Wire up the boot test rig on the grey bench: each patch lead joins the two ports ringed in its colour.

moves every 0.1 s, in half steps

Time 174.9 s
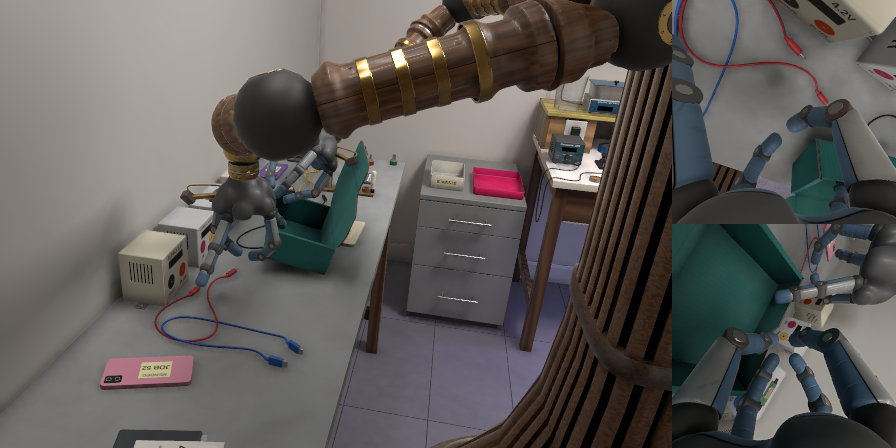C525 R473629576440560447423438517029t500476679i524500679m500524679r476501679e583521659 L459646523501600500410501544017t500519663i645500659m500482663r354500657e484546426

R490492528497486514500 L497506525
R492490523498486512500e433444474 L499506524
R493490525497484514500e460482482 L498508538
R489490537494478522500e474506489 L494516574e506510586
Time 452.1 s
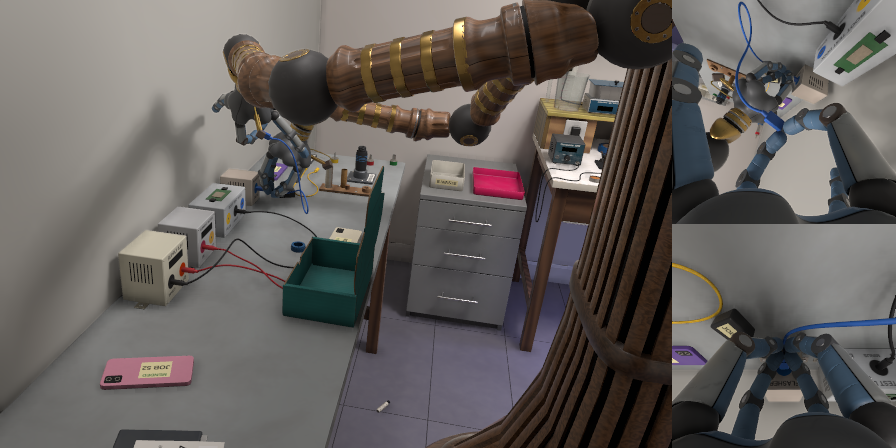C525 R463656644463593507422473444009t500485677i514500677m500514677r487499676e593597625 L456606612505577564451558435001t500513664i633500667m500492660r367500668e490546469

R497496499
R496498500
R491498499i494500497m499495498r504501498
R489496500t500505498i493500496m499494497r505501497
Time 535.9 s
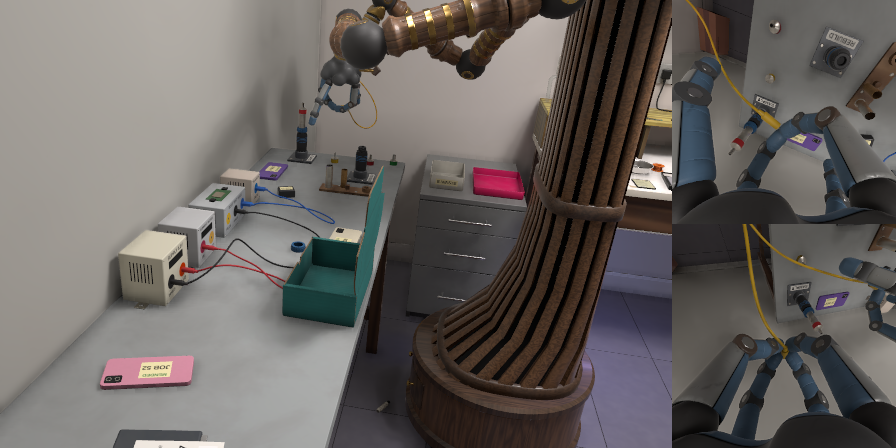C525 R511594776454588485425453454009t500487678i515501679m500516678r486499678e631586804 L505614720491597523576522439000t500506662i616500677m499491663r384500677e519547599

R498480479 L487446473521540513500
R498480479 L486448471522540512500
R498482479 L485450469522540510500e511496426
R497482477 L484452468522540510500e513496432
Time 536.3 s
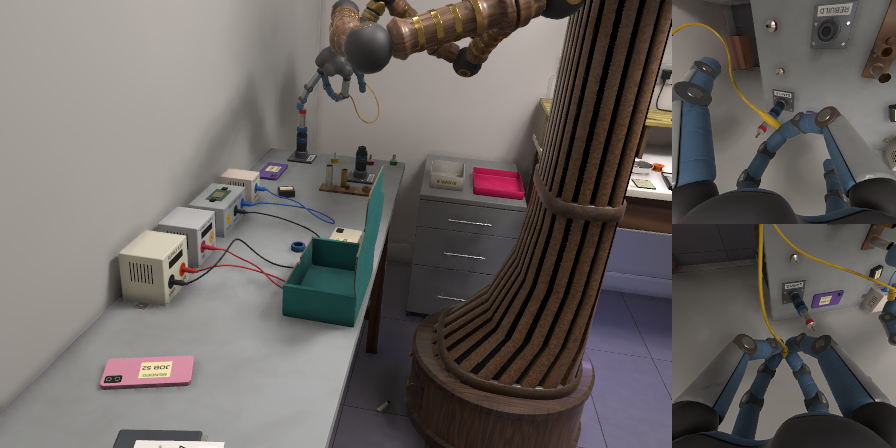C525 R510590771454588485425453454009t500487678i515502679m500516678r486499678e627585805 L502603715492591541551539423000t500506662i616500677m499491663r384500677e521546582

R496482476 L484456468521540513500e517504432
R496484476 L484458466521540513500e520512440
R497486473 L483460464522540512500e524516442
R497486473 L483462464522542512500e524518449
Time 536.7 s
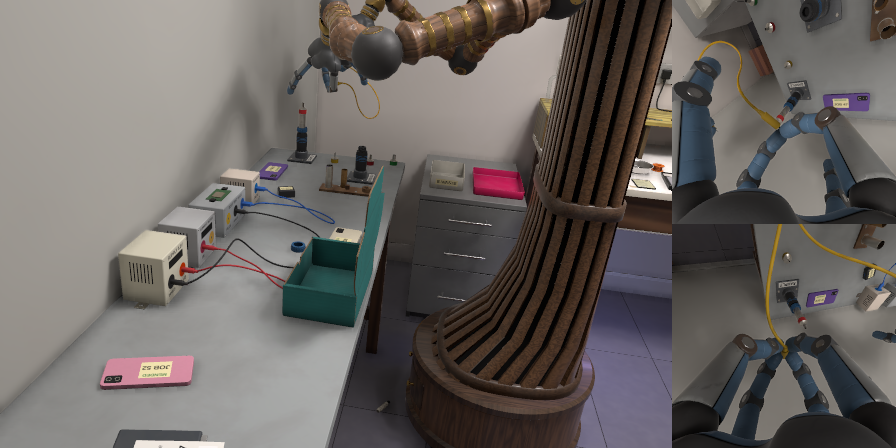C525 R509587766454588485425453454009t500487678i515502679m500516678r486498678e623583806 L498593708499582557522556420000t500506662i616500677m499491663r384500677e525548568

R498486475 L484464461521542513500e524520458
R498486475 L482464462521540513500e521520467
R497488477 L485470469520534511500
R498490484 L491478478514526507500
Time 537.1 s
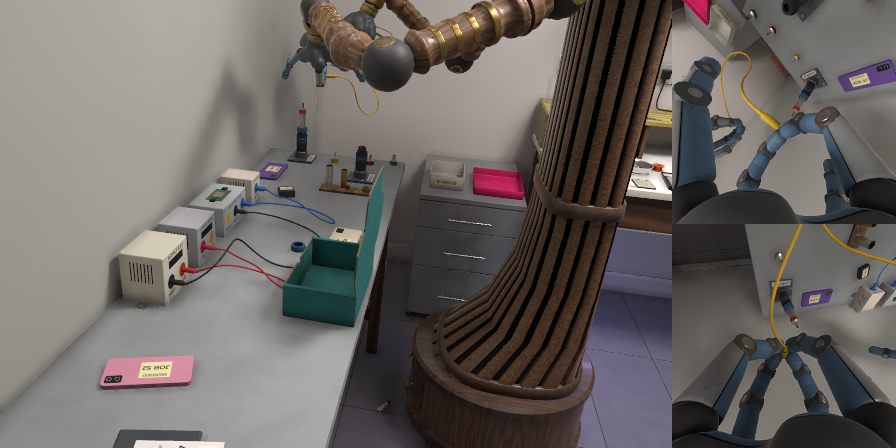C525 R508585761454588485425453454009t500487678i515502679m500516678r486498678e619582805 L494585701511573568493568427000t500506662i616500677m499491663r384500677e530552560

R500494489 L496488486508516503500
R502496495 L500494494503506503500
hold
L503498497500500500500
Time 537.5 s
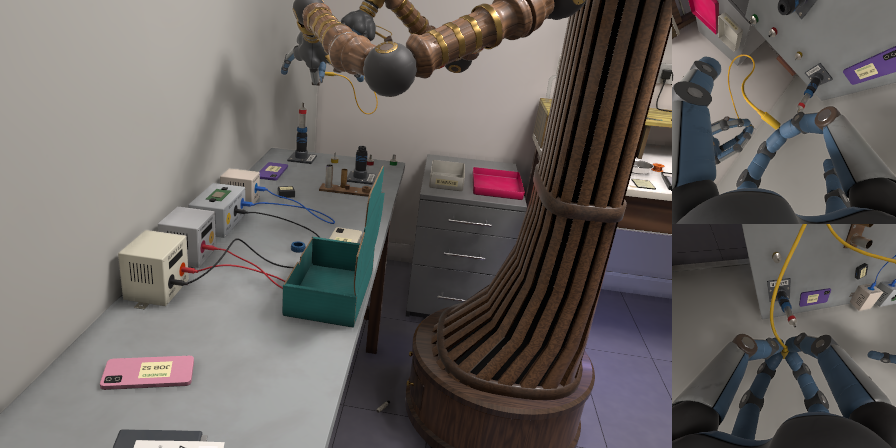C525 R508584760454588485425453454009t500487678i515502679m500516678r486498678e618581805 L494584699514571569486571431000t500506662i616500677m499491663r384500677e531553559

hold
L501498497
L502498499
hold
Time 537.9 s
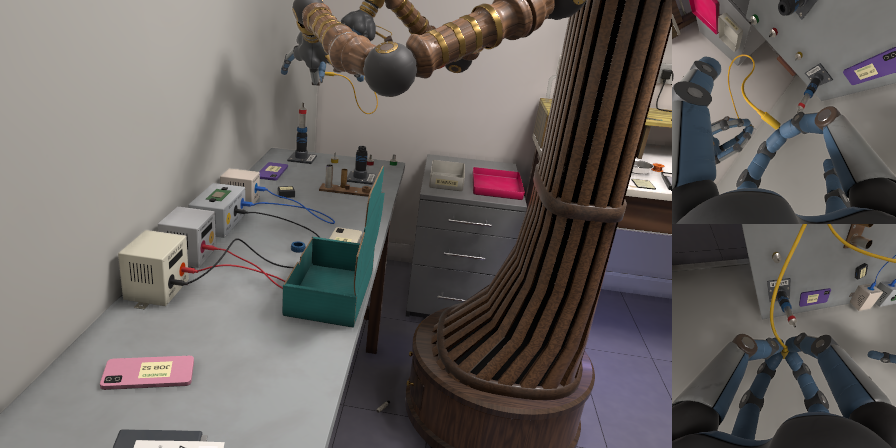C525 R508584760454588485425453454009t500487678i515502679m500516678r486498678e618582805 L494584699514571569486571431000t500506662i616500677m499491663r384500677e531553559

hold
R502498499 L503498501
hold
R502498499
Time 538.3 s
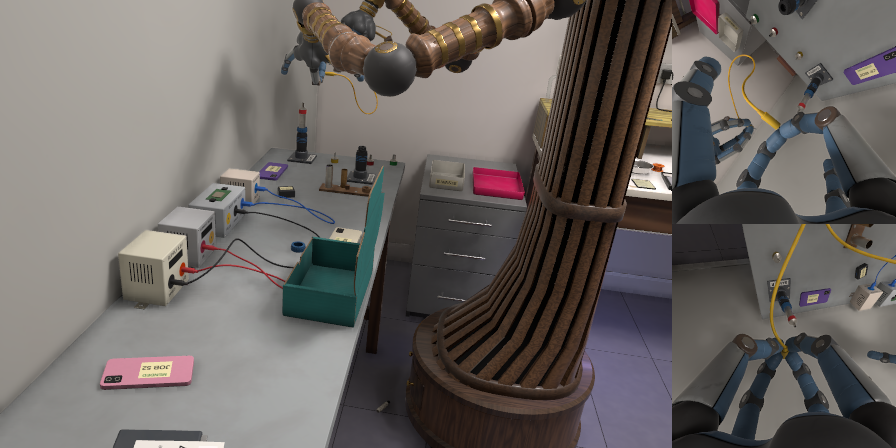C525 R508584760454588485425453454009t500487678i515502679m500516678r486498678e618582805 L494584700514571569486571431000t500506662i616500677m499491663r384500677e530553560

hold
hold
hold
B500504500
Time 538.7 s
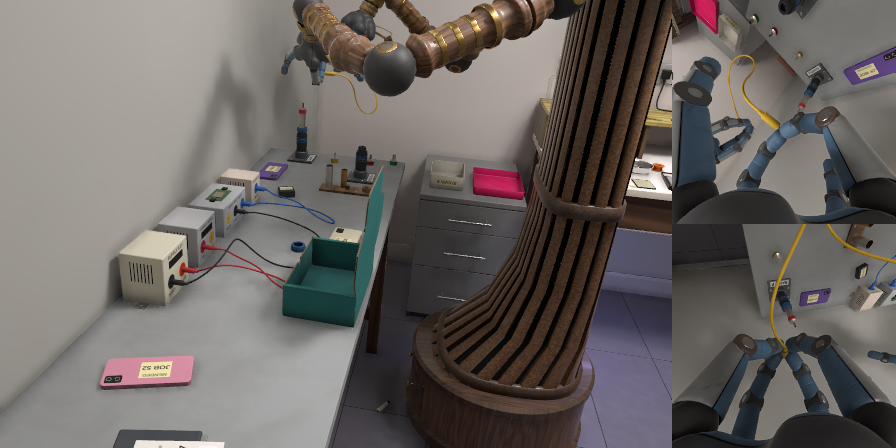C525 R508584760454588485425453454009t500487678i515502679m500516678r486498678e618582805 L494584700514571569486571431000t500506662i616500677m499491663r384500677e530553560

B500510500
B501517500
Ri472498481m500471480 B501523500
B501529500
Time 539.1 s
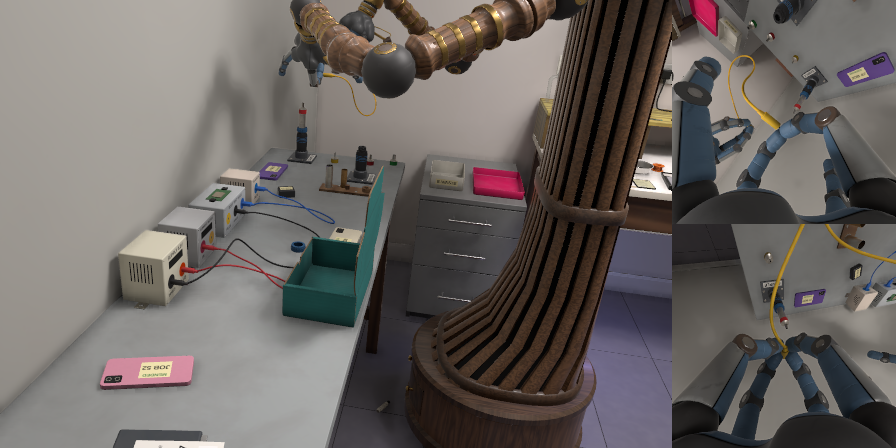C525 R506584752454588485425453454009t500487678i515502679m500516678r486498678e617581799 L492584692514571569486571431000t500506662i616500677m499491663r384500677e529553553

L502500495 B501535500
B501541500
B501546500
B501551500
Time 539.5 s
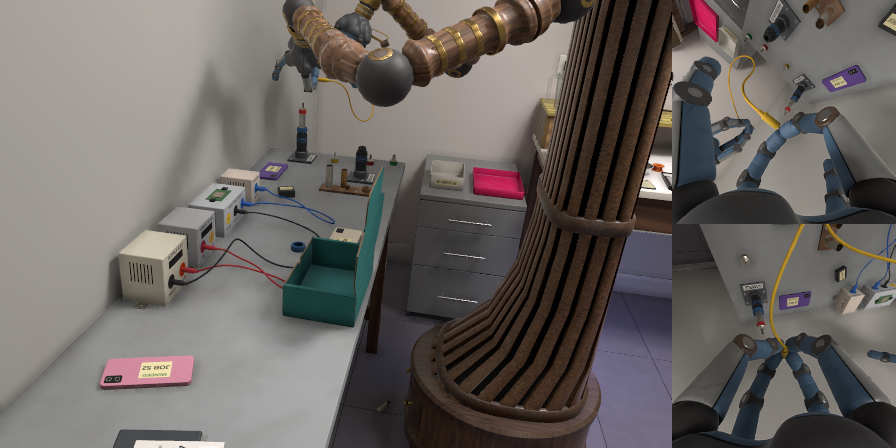C525 R502584734454588485425453454009t500487678i515501679m501516678r486498678e613581782 L488584673514571569486571431000t500506662i616500677m499491663r384500677e526553535

B501555500
B502559500
B502562500
B502566500
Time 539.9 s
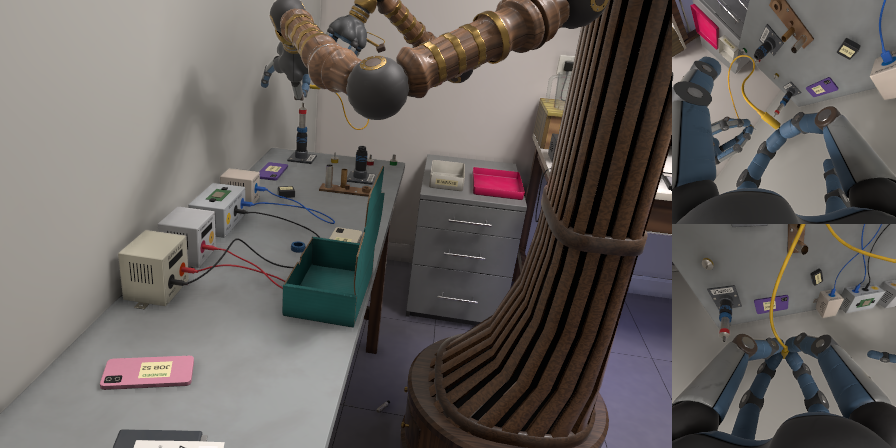C525 R497584708454588485425453454009t500487678i515501679m501516678r486498678e608581756 L483584647514571569486571431000t500506662i616500677m499491663r384500677e520553510

B502568500
B502570501
B502571501
B502571500
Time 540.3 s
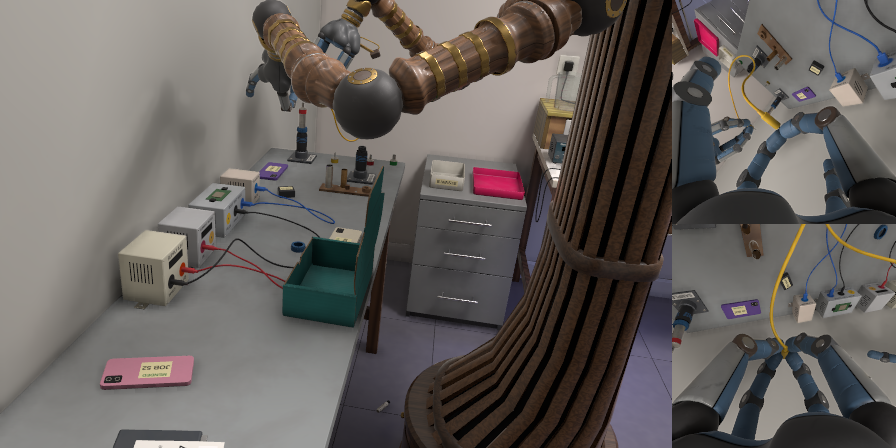C525 R490584677454588485425453453009t500487678i515502679m501516678r486498678e602582726 L477584616514571569486571431000t500506662i616500677m499491663r384500677e514553480

B502571500
B502571500
B502570500
B502568500
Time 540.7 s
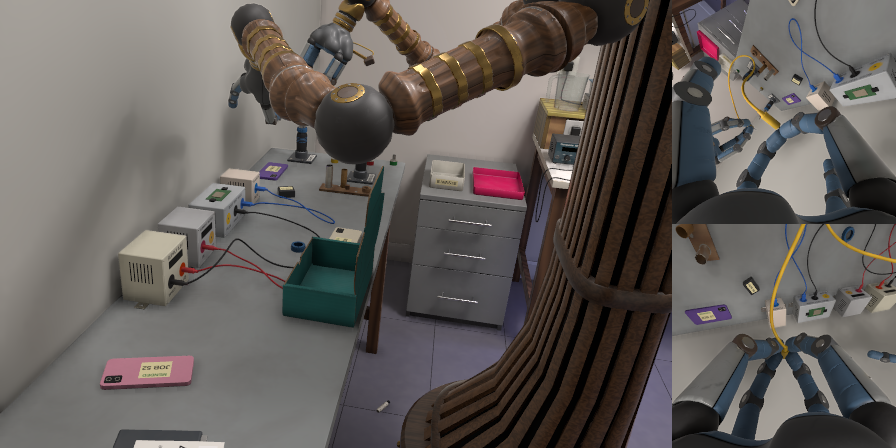C525 R484584646454588485425453453009t500487678i515502679m501516678r486498678e596582695 L470584585514571569486571431000t500506662i616500677m499491663r384500677e508553449

B502566500
B501563500
B501559500
B501555500
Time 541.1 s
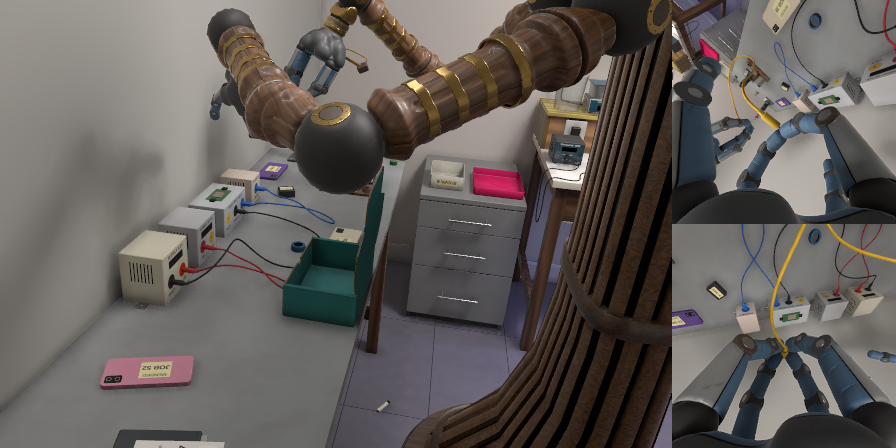C525 R479584619454588485425453453009t500487678i515502679m501516678r486498678e590582667 L465584558514571569486571431000t500506662i616500677m499491663r384500677e503553421

Ri472497482m501470480r528504481 B502551500
B501546500
B501540500
B501535501
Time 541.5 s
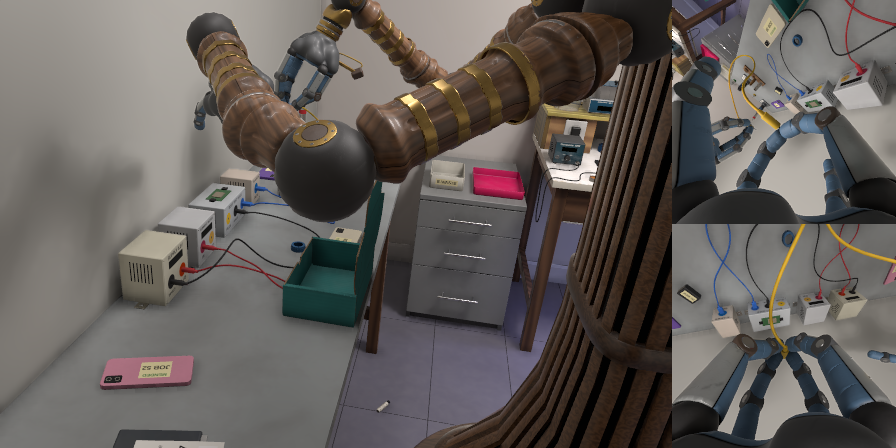C525 R475584599454588485425453453009t500487678i515501679m501516678r486499678e586581647 L461584539514571569486571431000t500506662i616500677m499491663r384500677e499553401

B501529501
B501523500
B501517499
B500511500
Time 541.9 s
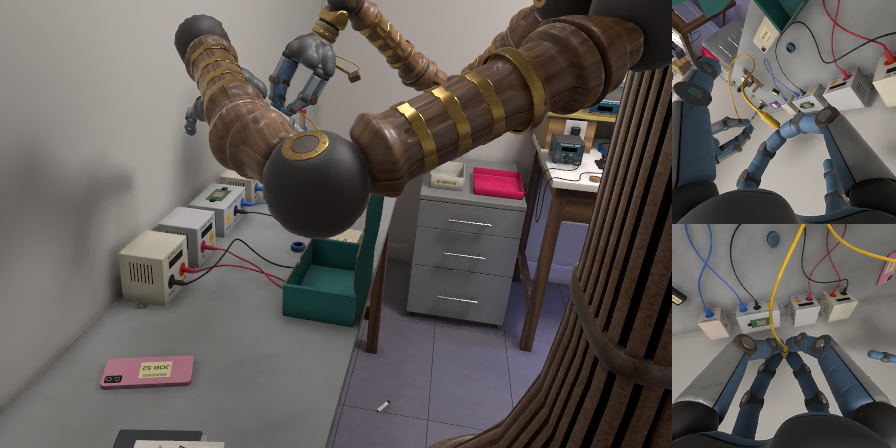C525 R473584590454588485425453453009t500487678i515501679m501516678r486499678e584581637 L459584529514571569486571431000t500506662i616500677m499491663r384500677e496553390

hold
hold
hold
L503498501
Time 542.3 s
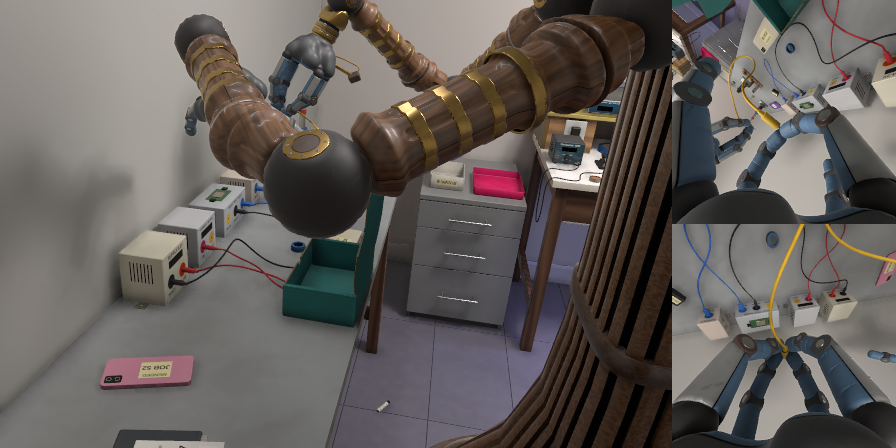C525 R473584590454588485425453453009t500487678i515501679m501516678r486499678e584581636 L459584530514571569486571431000t500506662i616500677m499491663r384500677e496553389

hold
hold
hold
hold
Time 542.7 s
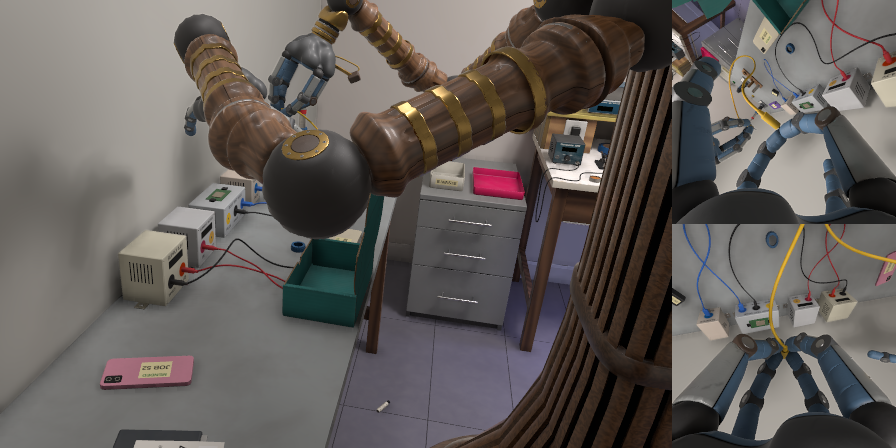C525 R473584590454588485425453453009t500487678i515501679m501516678r486499678e584582635 L459584529514571569486571431000t500506662i616500677m499491663r384500677e496553389

hold
R493520499497500503500 L495516509502500499500
R481546497493500505500m499470480r528502481 L485536521506500500500
R469576498492500506500 L477554533510500498500
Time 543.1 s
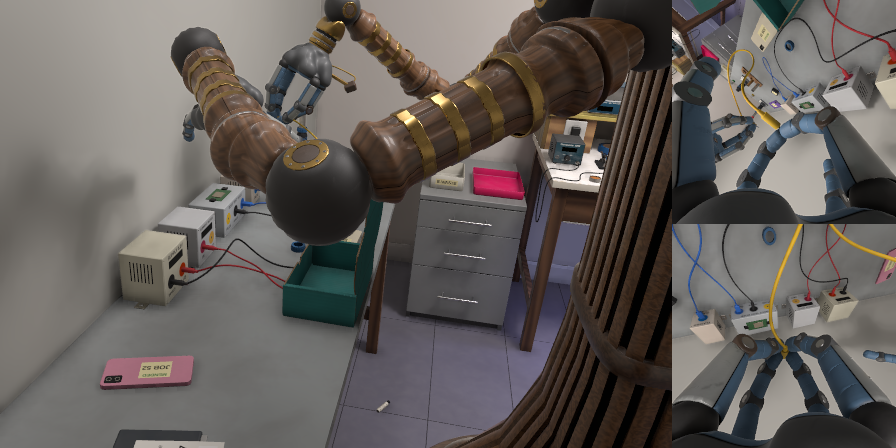C525 R470591590452586482426450455009t500487678i515501679m501516678r486499678e586585633 L457589533515568571486573433000t500506662i616500677m499491663r384500677e497557392

R460594497489498509500 L469568539510500498500e504546546
R458602498488500512500e531558450 L466574542510500498500e504546550
R458602498488500512500e527552450 L466574542513498499500e507546553
R459602495489500511500e521548446 L468574544513498499500e509546557
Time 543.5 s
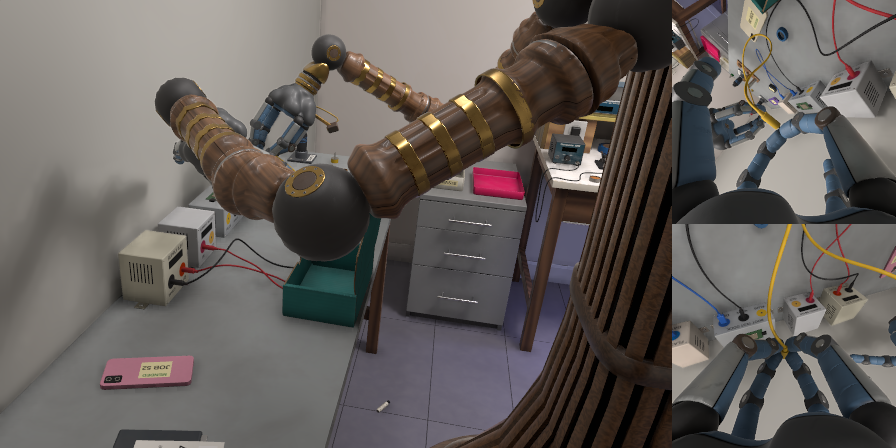C525 R459614590447580473431440460009t500487678i515501679m501516678r486498678e592598622 L449606543517562577488579439000t500506662i616500677m499491663r384500677e498567402

R460602497489500511500e513542449 L469574541511498500500e508542562
R464596498491500510500e508534456 L478570531509498501500e509536553
R471584499494500507500e501524467 L486562519506498500500e510530539
R482560499e498514479 L494546507e508520525
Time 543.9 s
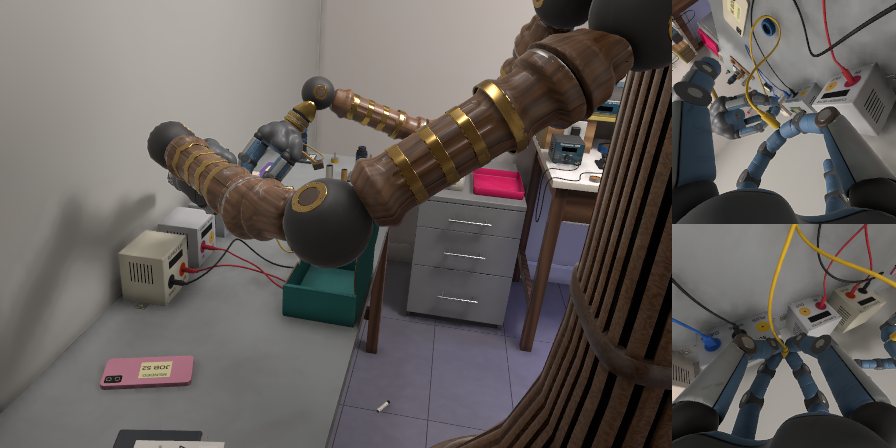C525 R452634589443575468434434463009t500487678i515501679m501516678r486498678e594605613 L444621550517557580489582444000t500506662i616500677m499491663r384500677e500575413

R491536499499502503500e495506489 L500530500
R497516499 L500512496
R501506497 L503504497
R502500499
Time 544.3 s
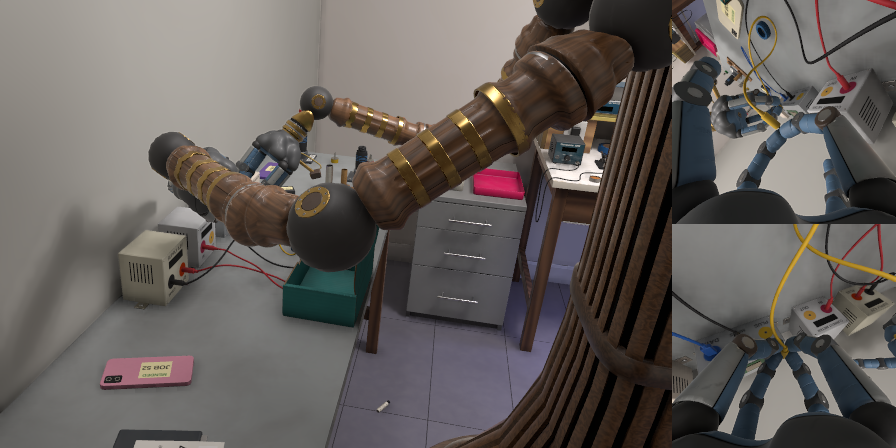C525 R451638589442575468435433464009t500487678i515501679m501516678r486498678e594606611 L444624549517557580489582444000t500506662i616500677m499491663r384500677e501577414

hold
hold
hold
R503516497524498501500
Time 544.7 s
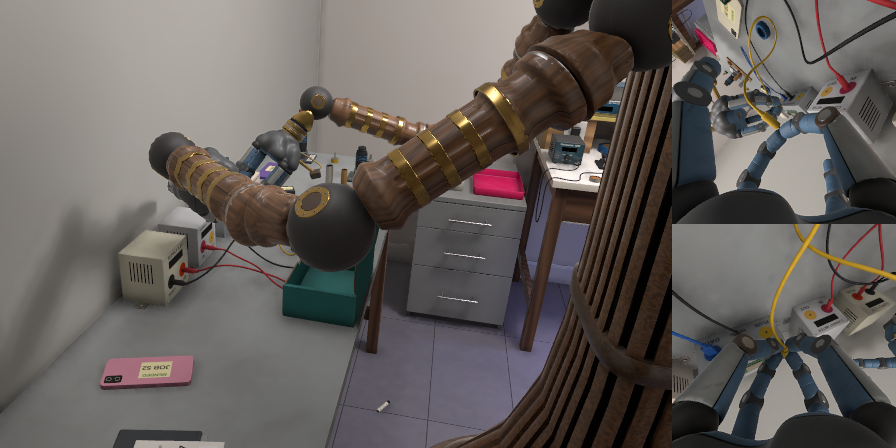C525 R451638590442575470435434462009t500487678i515501679m501516678r486498678e594606611 L444624550516557580489582444000t500506662i616500677m499491663r384500677e501577414

R503536497548498500500
R501548493555500497500
R497554493553500493500
R492550492546500492500
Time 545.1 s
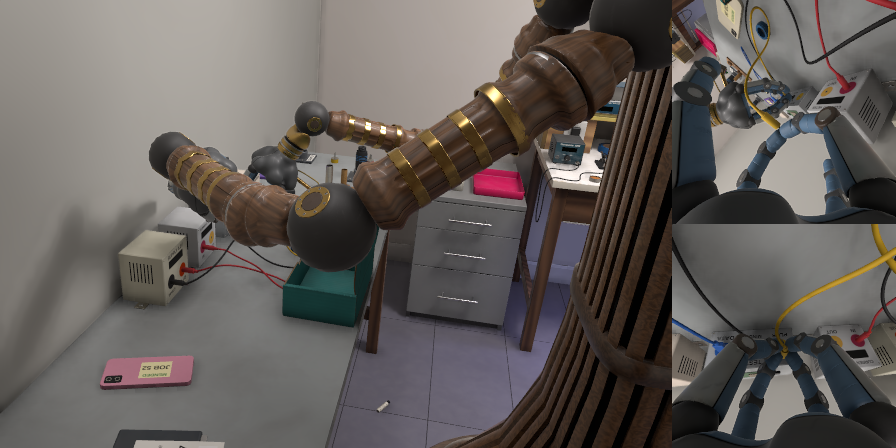C525 R450650590445583500433456440009t500487678i515501679m501516678r486498678e592607609 L444624549516557580489582444000t500506662i616500677m499491663r384500677e501577414

R491542495536502494500
R496528495520502496500
R498512496
R497504499
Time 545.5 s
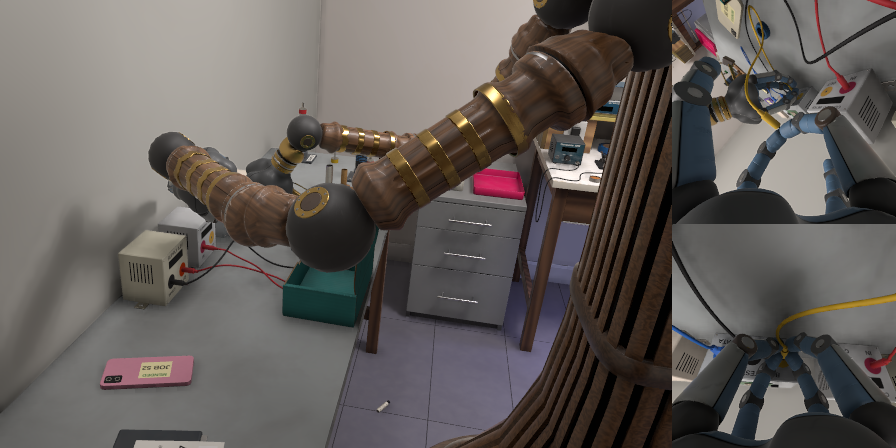C525 R449655590447584511432466436009t500487678i515501679m501516678r486498678e587607607 L444624549516557580489582444000t500506662i616500677m499491663r384500677e501577414

R496500500
R494498500
R494498500
Re489492509
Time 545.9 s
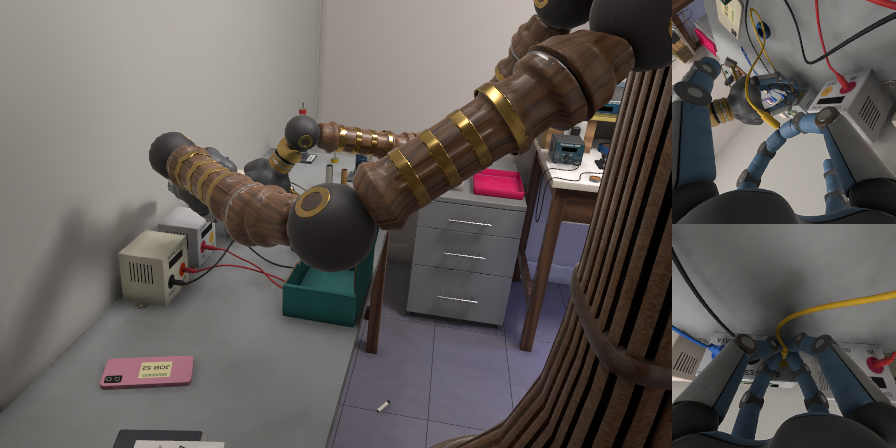C525 R447655590447584511432466436009t500487678i515501679m501515678r486498678e586606608 L444624549516557580489582444000t500506662i616500677m499491663r384500677e501577414

hold
hold
hold
R497498499
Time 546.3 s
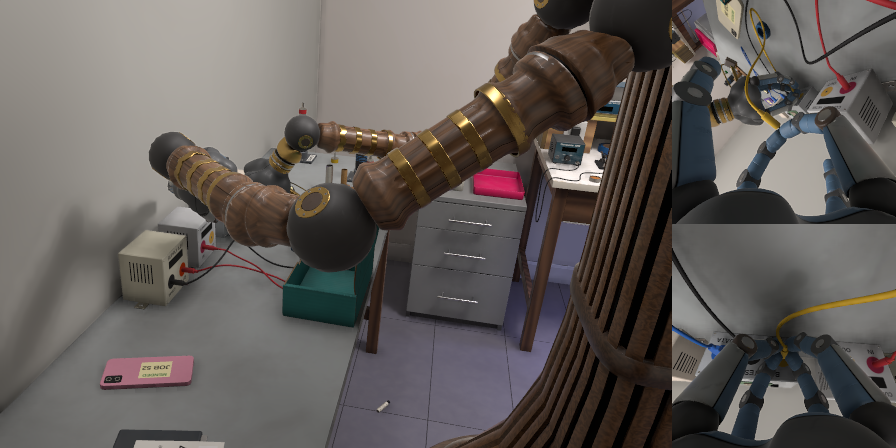C525 R447655590447584511432466436009t500487678i515501679m501515678r486498678e585606608 L444624549516557580489582444000t500506662i616500677m499491663r384500677e501577414

R496498500t500526481i461498470m500461469r538504470
R492500501t500528480i459498467m500458466r541504467
R490500502t500529479i458498466r541504466
R488500503m499458466
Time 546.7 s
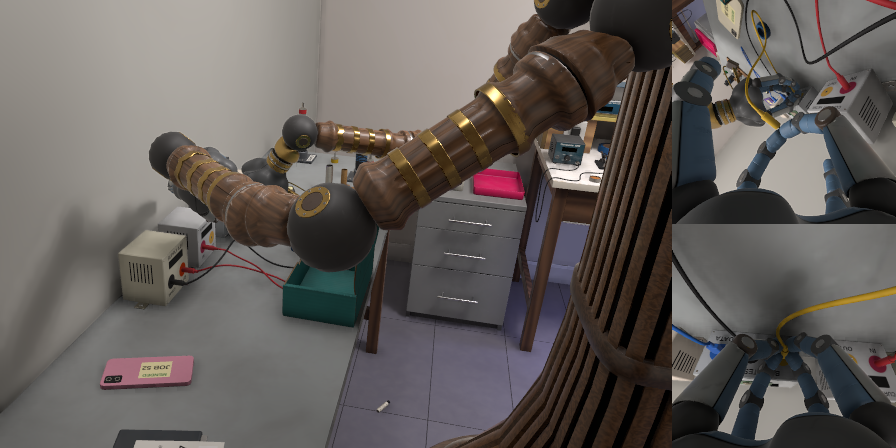C525 R446655590447584511432466436008t500487678i515501678m502514678r487497678e584605609 L444624549516557580489582444000t500506662i616500677m499491663r384500677e501577414

R484500502r540505467
R482502503
R481502506i457499465m498460467r539503467
R479502507
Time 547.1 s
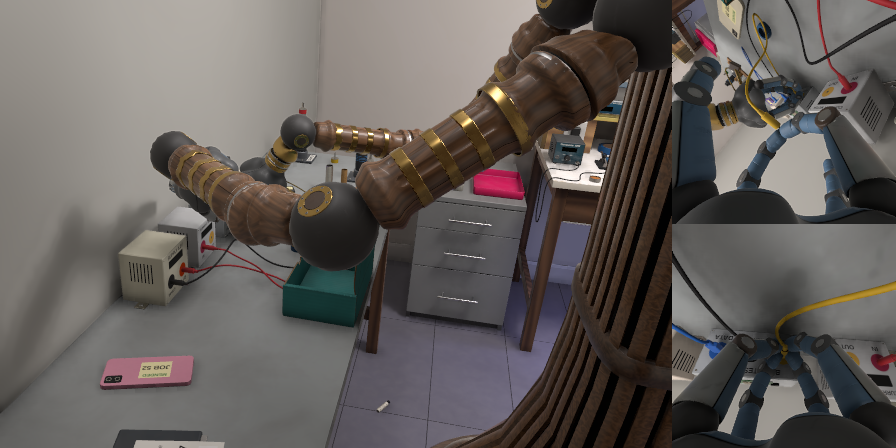C525 R445655591447584511431465436007t500487678i515501679m502514677r489496677e582604609 L445623549516557580489582444000t500506662i616500677m499491663r384500677e501577414

R477502507
R478502505
hold
R478504505
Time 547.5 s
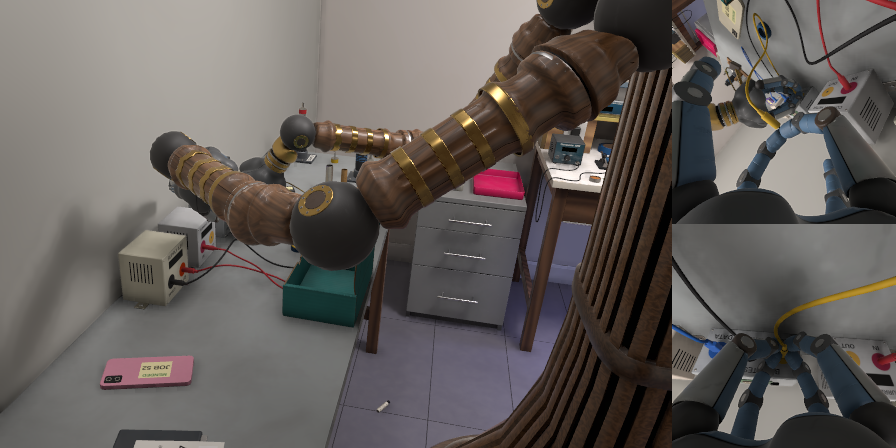C525 R445655590447584512431465437007t500486678i515500679m503512677r489494677e582605608 L445623549516557580489582444000t500506662i616500677m499491663r384500677e501577415

R478506505
R479506507
R480506508
hold
R481504506
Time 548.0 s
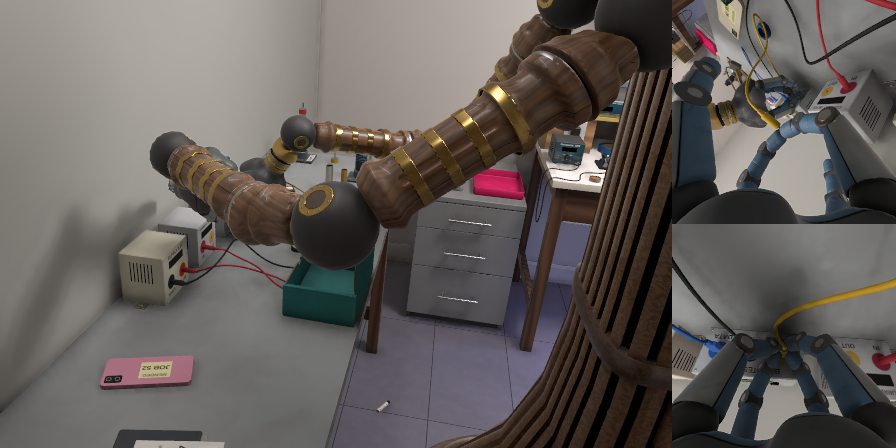C525 R444655590446584512431465437007t500486678i515500679m503512677r489494677e582605608 L445623549516557580489582444000t500506662i616500677m499491663r384500677e501576415

R486504504
R493502503
R496502502
R496502502
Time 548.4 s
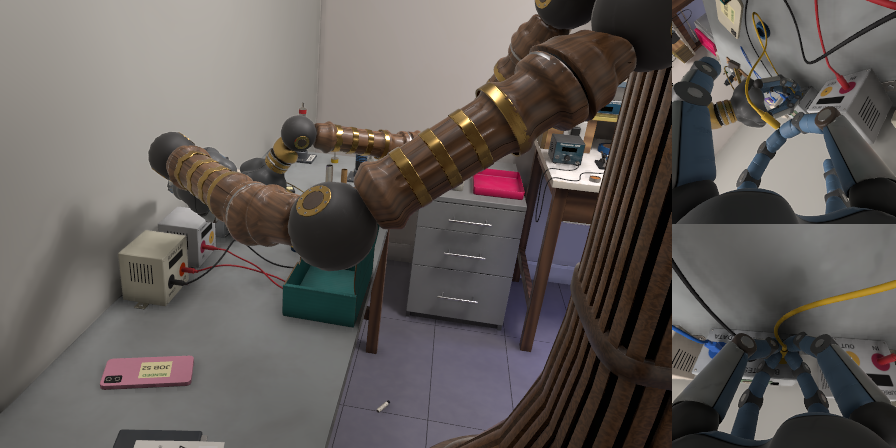C525 R445655590446583512431465436007t500486678i515500678m502513677r488495677e583605608 L444624549516557580489582444000t500506662i616500677m499491663r384500677e501577414

R496500500
hold
hold
Rt500516490i476500485m499478486r522503486
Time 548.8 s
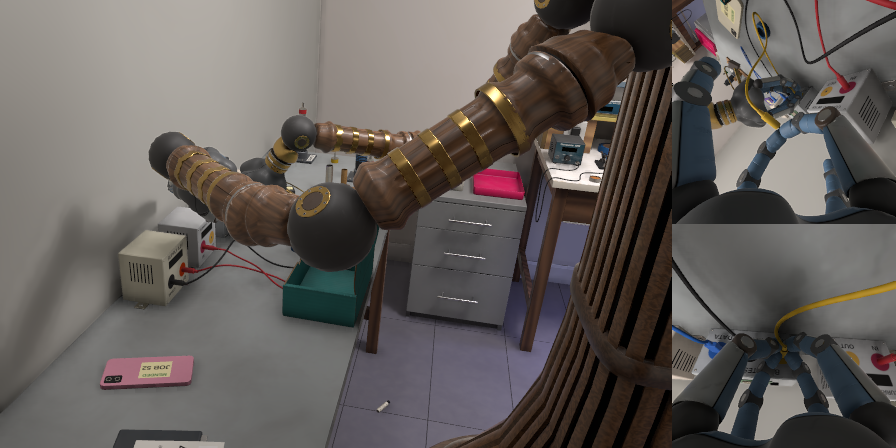C525 R445655590446584512431465436007t500486678i515501678m502513677r488495677e583605608 L444624549516557580489582444000t500506662i616500677m499491663r384500677e501577414

Rt500499500i499500500m500499500r500499500 Li499500500m501519483
Ri501500500m500501500r499500500
R496502502t500499499i501500499m500501499r499500499
Rt500500499i501501499m500502499r498501499
